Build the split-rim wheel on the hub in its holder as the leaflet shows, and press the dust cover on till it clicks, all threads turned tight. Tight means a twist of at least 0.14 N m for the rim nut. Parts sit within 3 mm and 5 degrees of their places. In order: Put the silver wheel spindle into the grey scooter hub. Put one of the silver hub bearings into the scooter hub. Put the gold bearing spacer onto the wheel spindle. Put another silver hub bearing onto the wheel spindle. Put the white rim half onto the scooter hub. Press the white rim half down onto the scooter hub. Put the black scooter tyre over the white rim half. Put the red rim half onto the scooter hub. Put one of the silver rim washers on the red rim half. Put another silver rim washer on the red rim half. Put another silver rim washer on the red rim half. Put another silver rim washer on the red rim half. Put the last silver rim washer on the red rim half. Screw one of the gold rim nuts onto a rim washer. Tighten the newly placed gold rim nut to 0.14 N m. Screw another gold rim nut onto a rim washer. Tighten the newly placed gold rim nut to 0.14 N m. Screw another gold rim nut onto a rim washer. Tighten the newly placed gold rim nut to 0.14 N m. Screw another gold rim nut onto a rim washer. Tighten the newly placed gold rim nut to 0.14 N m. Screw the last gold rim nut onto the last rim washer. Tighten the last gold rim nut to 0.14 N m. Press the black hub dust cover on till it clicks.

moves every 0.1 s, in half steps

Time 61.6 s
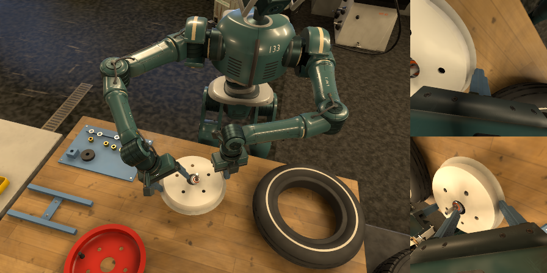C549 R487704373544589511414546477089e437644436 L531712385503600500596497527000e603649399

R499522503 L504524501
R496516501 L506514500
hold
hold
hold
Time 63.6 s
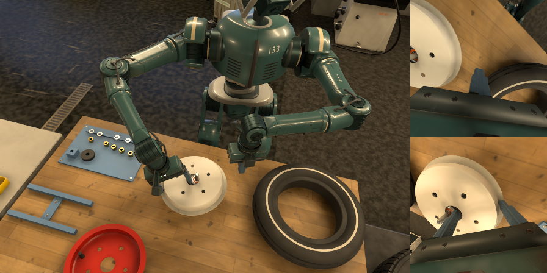C549 R487708373530595507408531477087e438643435 L542699383500600500599500513000e616642399

R500500500500500500460
R500500500500500500490
R500500500500500500490
R500500500500500500490
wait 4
R500490500498500507500
R500482500497502514500
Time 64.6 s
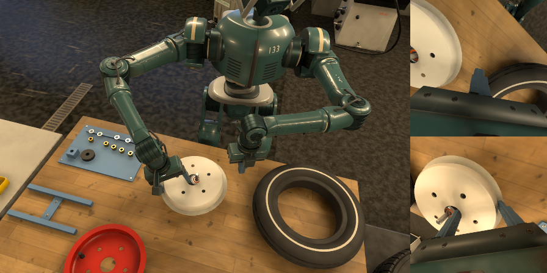C549 R487708373528596507407529477083e438642435 L542700383500600500599500513000e616642399

R503478501497504514500
R508480506498508507500
R512484509500512500500
R514490510501516497500
R511496507
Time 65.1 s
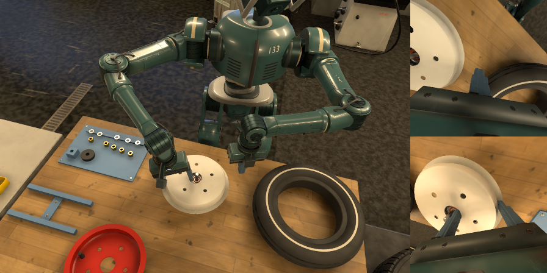C549 R489704374520598503403521484083e438639436 L542699383500600500599500513000e616642399

hold
hold
hold
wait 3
R501504502501500496500
R501514502501500497510
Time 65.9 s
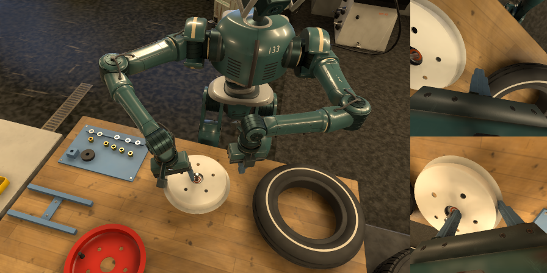C549 R490706375521598503403522487083e438639436 L542700383500600500599500513000e616642399

R500512500501500497505
hold
hold
hold
hold
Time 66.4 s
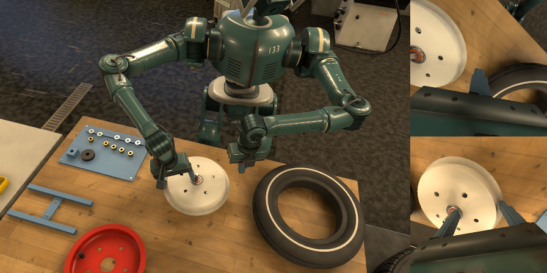C549 R490707375522597504403522487088e438640435 L542700383500600500599500513000e616642399

hold
hold
R498496501501500491500
R497492499502500482500 L498504501
R496488499501500474500 L487524498
R496486499502500470500 L475544494
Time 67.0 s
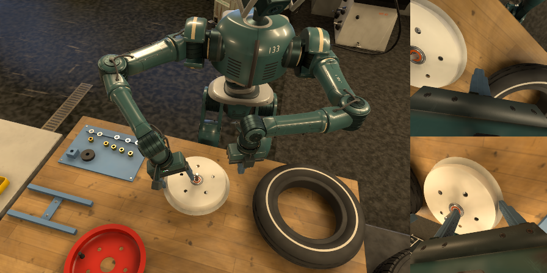C549 R489705375533594505407534487088e435642438 L541701383500600500599500513000e615643399

R493486498503502473500 L468550494
R495490498505502477500 L470544494
R502492499503500486500 L475528496
R507496502502500493500 L478510497
R511498502e499492498 L478502497
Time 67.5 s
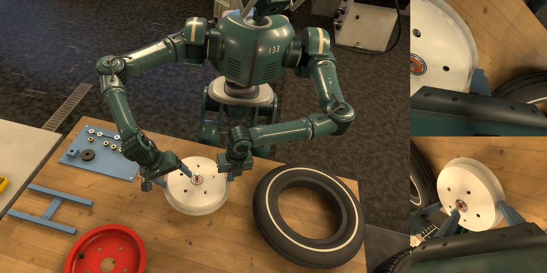C549 R489702375549587507414549489088e434645440 L534711382500600500599500513000e607648399

R511500502499498498500 L480500499500498500500
R512500498499494498500 L486500503501494502500
R511502496499490498500 L488500508501490502500
R513502495501486497500 L488502513501488502500
R513502495501486497500 L488502513501490502500
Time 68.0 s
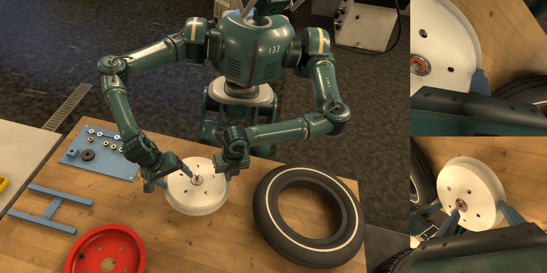C549 R489703374548587509414549483090e435644438 L532711382502600500598498520000e604648399

R513504495501490496500 L490504512499492504500
R514504497501492496500 L489506510499492504500
R513504500501492496500 L489506506501492502500
R513502500501494496500 L489502506
R513506502 L491504503
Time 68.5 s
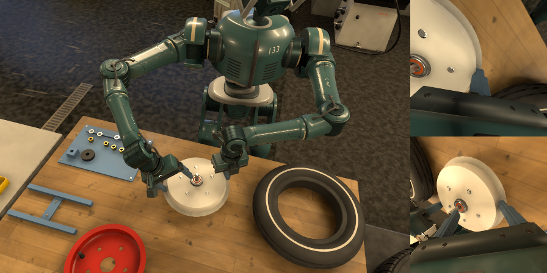C549 R490704373547588513415548477090e437645435 L531713385502600501596498527000e604649399

R511510502 L492508501
R511508502 L491504499
hold
hold
R511506502 L491506499
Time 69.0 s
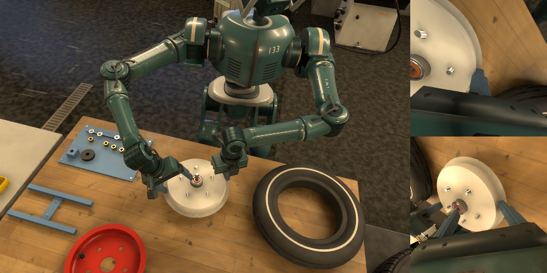C549 R490706373547587513416548477090e438645435 L531714385502600501596498527000e604650399

R510514503 L494512500
R498508501 L505506502
R489498498 L516494503
R487496498 L515496501499500503500
L508498499
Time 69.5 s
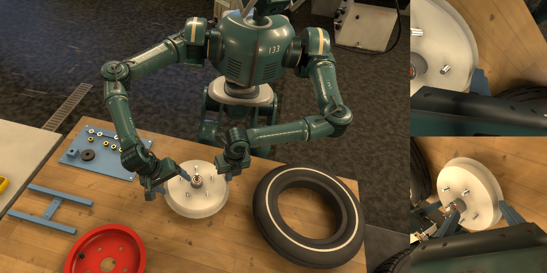C549 R488707373548587513416550477088e437646436 L533715385500600500596500527000e607650399

R497500499 L503500501
hold
R500500500
hold
hold
R500470500 L500468500
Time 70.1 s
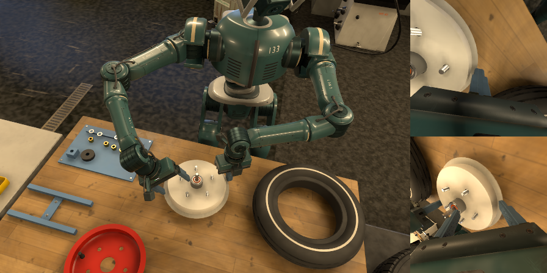C549 R488707373548587513417550477088e437647436 L534715385500600500596500527000e607650399

R503438501 L502434499
R515422501 L506406498
R533422499499502503522 L513396495500498500500
R557440494497512510500 L531410487500480500500
R578466493498522518500 L555436476502458499540
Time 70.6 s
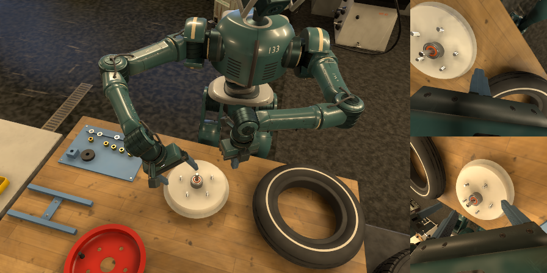C549 R494689372546588510414547480103e438639435 L537693384500600500594501533000e612639399

R597490493497526522500e538460465 L581466467502436499540
R609502491498528524500e555462453 L600486458501420497540
R616506490498528524500e572466445 L613498453501412497540
R616508492499528522500e587468441 L616504450500412500540
R614508493502526523500 L614506451500414500540
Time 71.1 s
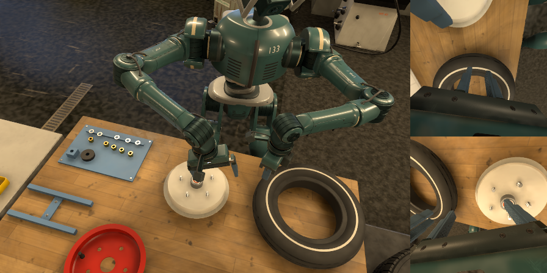C549 R524689370527596500404527502110e454630422 L564688372500600500549500587034e633637402

R614508493502528523500 L617506452502412499540
R614506493502528523500 L617506452501412497540e566498530
R613506496504528522500 L618506449501412497540e560494532
R603506497505524520500 L616504450500412500540
R588506496504520516500 L616504450500412500539
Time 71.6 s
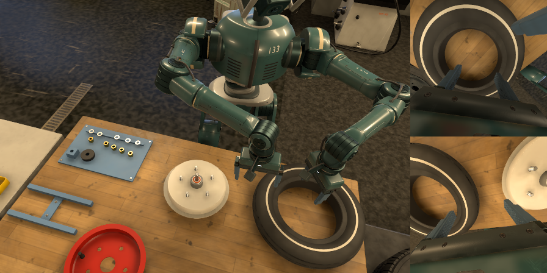C549 R554691368506600499404506527110e489625411 L596690359500600500469500595079e651637410

R563504497502514512500 L614504451502414499500
R540502498503510508500 L612504451502414499500
R519500500 L603504457501422497500
R506500500 L589504464499434498500
L565504473499452498500
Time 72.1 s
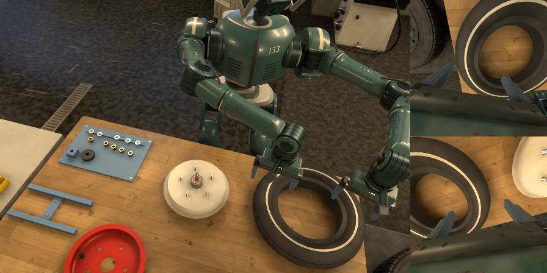C549 R564691368500600500406500535110e503626411 L624691347500600500412499548109e658638415

L542502481499468498500
L520502491500484500500
hold
hold
hold
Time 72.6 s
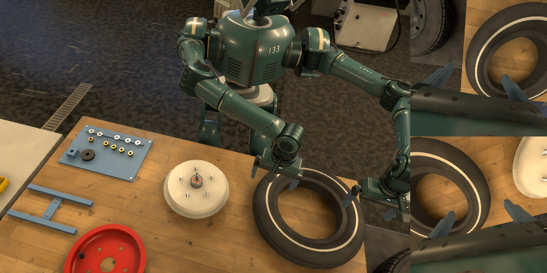C549 R564691368500600500406500535110e503626411 L630691345499600500406499534109e658639415

hold
R500526500 L501526497
R499550498 L503552497
R502564499 L503566497
R501562497498500501484 L503564497500500500485
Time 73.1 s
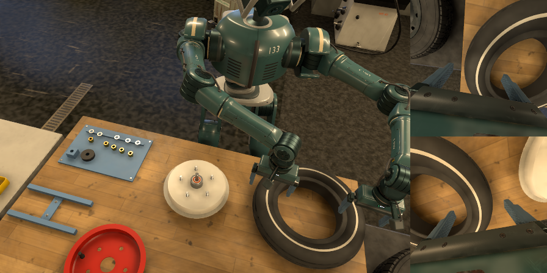C549 R564700368500600500406500535110e503631410 L630700344500600500406500535109e658642415

R500558500 L502562499
R500554500500500500500 L500558500
R500546500 L499546498
R500534500 L500534500
R500516500 L500518500
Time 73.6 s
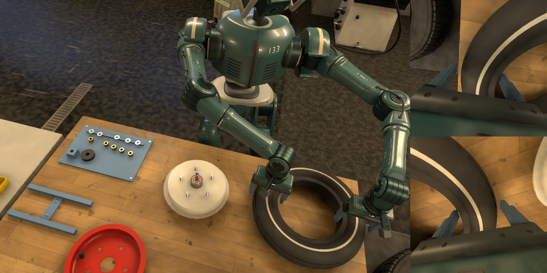C549 R564714368500600500406500535094e504638409 L631715344500600500406500535094e657648414

hold
hold
R500500500500500500460 L498500501500500500460
R500500500500500500460 L498500501500500500460
R500500500500500500460 L500500500500500500460
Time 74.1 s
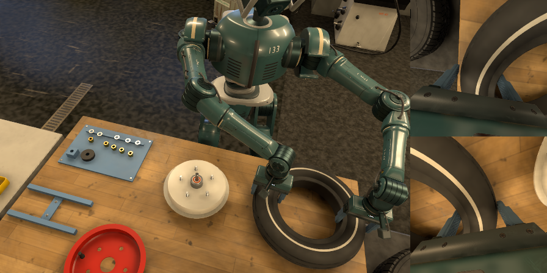C549 R564714368500600500406500535077e504639409 L630715344500600500406500535080e657648414

R500500500500500500460 L500500500500500500460
R502500499500500500490 L502500499499498498460
R502500499500500500490 L502500499499498498490
R502500499500500500490 L502500499500500500490
L502500499500500500490
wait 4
R494470500 L494470502
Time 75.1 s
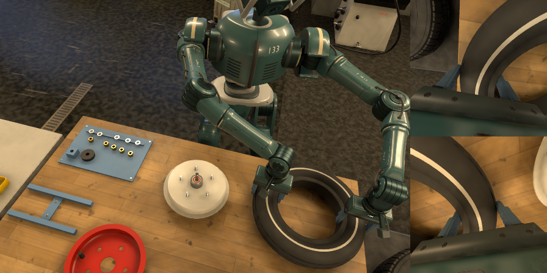C549 R564714368500600500406500535077e504639409 L630715344500600500406500535078e657649414

R484440504 L486440503
R472418506 L472416506
R460410512 L459408510e495458498
R443412514 L443412514e488456491
R430418517 L430418517
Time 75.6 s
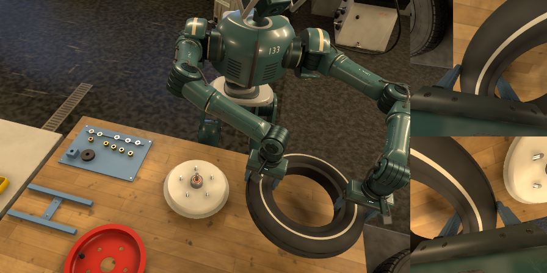C549 R553694370500600500406500534077e493627410 L620695346500600500406499534078e656640414

R418424519 L418424521
R413430523 L412430521
R406444523e412464534 L408444522
R404458524e414472537 L404458524500500500500
R401474525e411482542 L400474523
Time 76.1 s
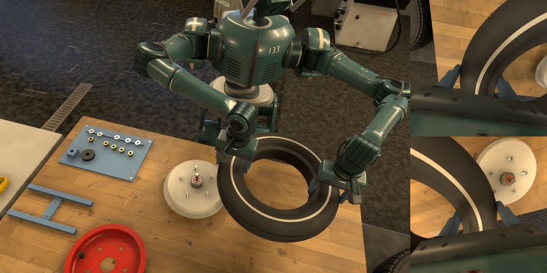C549 R529681376500600500406500534077e470617418 L596681352500600501406500534078e647633409

R395486527 L394486525
R393492528 L392492526
R392494526 L392494526
R395494527 L394494525
R393494528 L392494526500500500500
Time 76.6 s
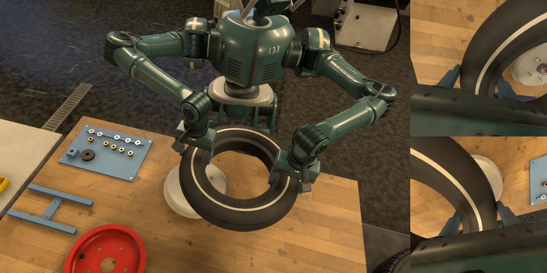C549 R500680382500600500406500535077e447618432 L567681359500600500406500534078e631632402

R393494528 L392494526
R395498527e441514566 L394498525
R411508524e453516557 L408508522
R426518518e462520548 L423520517
R448532514e475522530 L445534513
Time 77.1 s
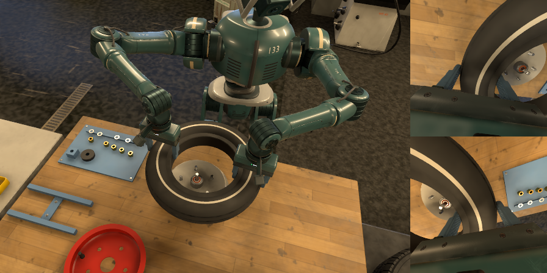C549 R477683388500600500406500535077e432623448 L544684364500600501406500534078e611632399

R467542510e483520519 L465542508
R483552506e490520508 L480552505
R491556503e496518499 L488558502
R497550503502500499500e500516494 L494552502
R501534502e502508493 L498534501
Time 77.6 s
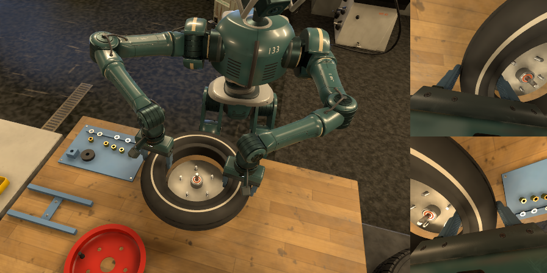C549 R471699389500600500406500535077e429629450 L538700365500600501406500535078e606640399

R503514501 L501514502
hold
hold
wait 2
R503506503 L501506502
R503518503 L501520504
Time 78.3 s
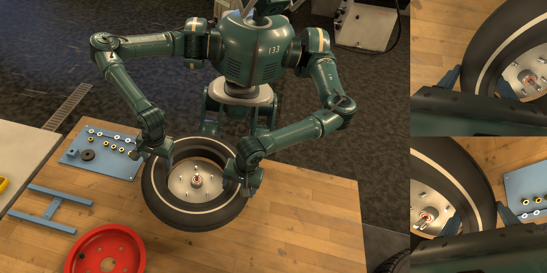C549 R471701389500600500406500535077e429630449 L538702365500600500406500534077e606642399

R503526503 L501526504
R503524501 L500524500
R501520504 L499522503
R501522502500500500519 L499522503500500500518
R503512501 L501512502
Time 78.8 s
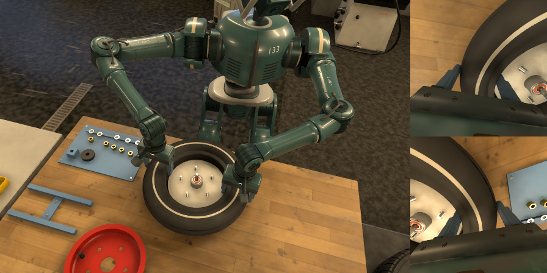C549 R471709389499600500406499535080e430633448 L538710365499600500406499535084e606646399

L503506501
hold
hold
hold
hold
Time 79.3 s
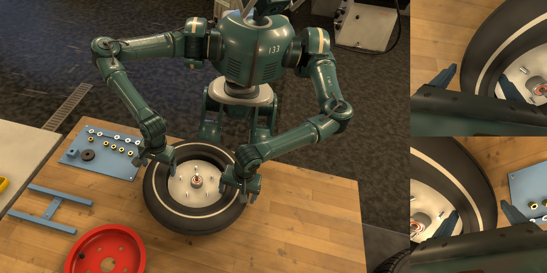C549 R472710389500600500406500535096e430633448 L538711366500600500406500535095e605646399

R497470497 L500474500
R492440488499502498500 L500446500
R481426471496512495500 L501428497
R468432452494526489460 L502426495501500502500
R454448430489546481460 L500426487506506517500
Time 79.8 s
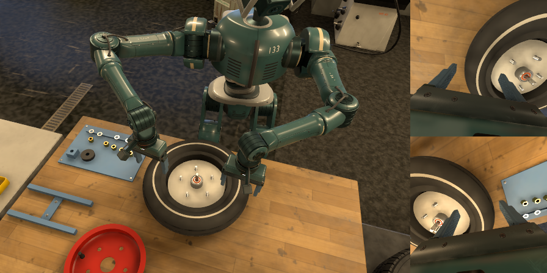C549 R466694381506600496412507547085e429630450 L538695365498600501406498535095e606639399

R444466410484564474460e500500500 L498432484513512536460
R434486394478574474460e504504492 L498438475524516555460
R430500389473574478460 L497444474529520564460
R430520393470576481461 L499456475526516554460
R437538406469574486500 L500470483517512536460
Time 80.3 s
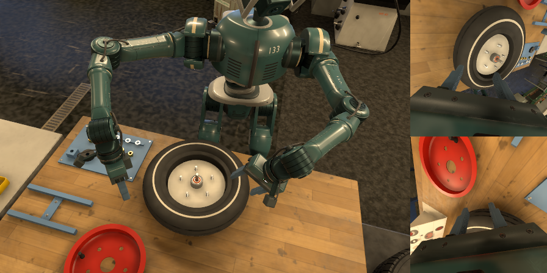C549 R450693357516594469458535584045e430632448 L538681359458588523423452542067e615644399

R450564431469570492500 L499484492509506520460
R468582458471562496500 L499496498504502505466
R484574480476546498500
R495552491485530499500
R501526497492514501500
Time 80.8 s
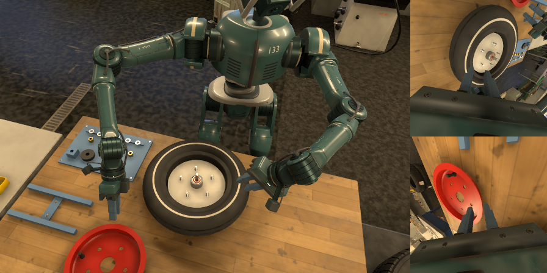C549 R442710346498583445504555583024e430638446 L538679358452583528428444542024e614645399

R502510499
hold
hold
hold
R498518488
R498536475501500502500
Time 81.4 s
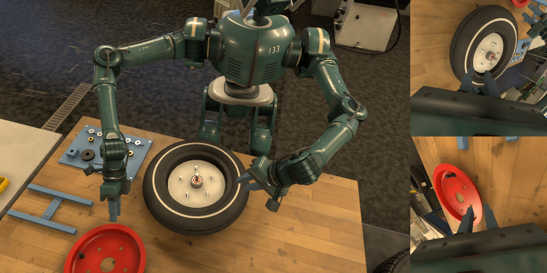C549 R442712345497583444504556583024e431639445 L538679359452583528428444542024e614645399

R498540471e523516464
R498534475e520512474
R497530480
R498526482
R500514487
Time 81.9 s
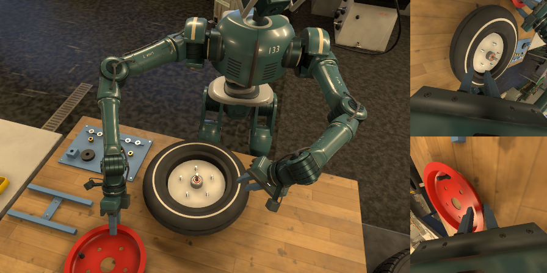C549 R441721338497583444503556583024e436644437 L538680358452583528428444542024e614645399

hold
hold
R502504499498500501476
hold
hold
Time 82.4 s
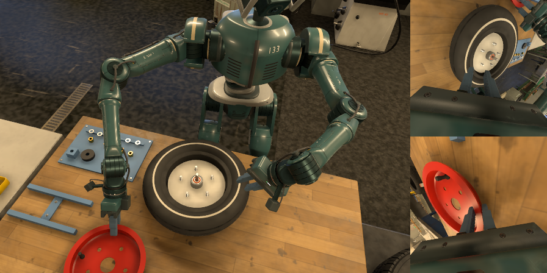C549 R441722338496583444503556583017e436644437 L538679359452583528428444542024e614645399

hold
R499502498
hold
hold
R499470498
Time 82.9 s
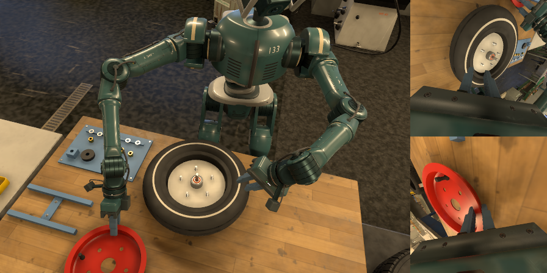C549 R441722338496583445503555583015e437644436 L538679359452583528428444542024e614645399

R499438498
R500406494
R501394497
R505400502
R507414508496498499500
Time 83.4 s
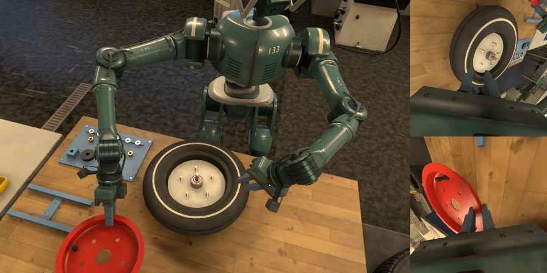C549 R442701338496584445503555584015e434636441 L538680358452583528428444542024e614645399

R506432517496484499500
R505444526496470499500e477484538
R507464536496458499500
R512480540496452499500
R515490541496450499500
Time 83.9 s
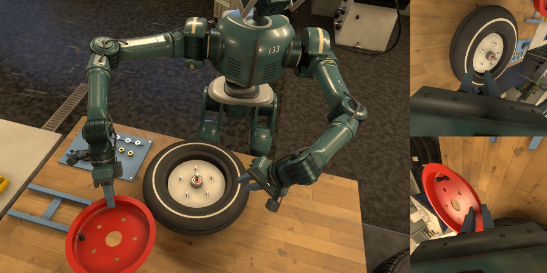C549 R444690345511584446482555582015e428634450 L538679358452583528428444542024e614645399

R519492540496450499500
R520494538496448499500
R521494535495448498500
R525494529497450497500
R528494526497450499500
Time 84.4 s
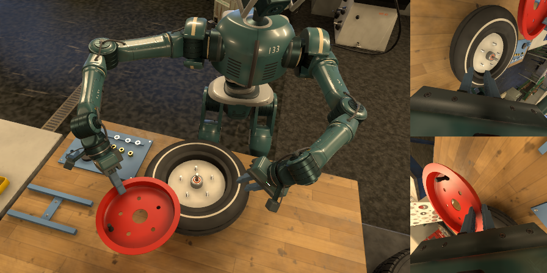C549 R450689356537583459443555561015e426638454 L538680358452583528428444542024e614645399

R532494525497448499500
R533494522497448497500
R538494518497448497500
R542494517499448496500
R548494517499448496500
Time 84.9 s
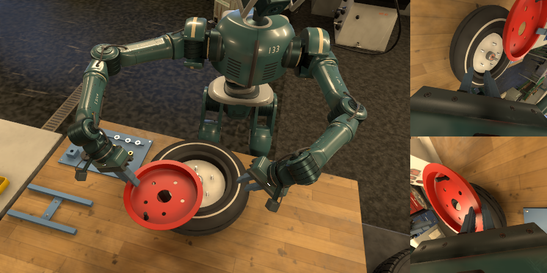C549 R459688362552583482421555526015e429639447 L538680358452583528428444542024e614645399

R548496517499450496500e522498467
R554494515499450496500e526496461
R558494513499450496500e530498459
R563496516499450496500
R563496516499452496500
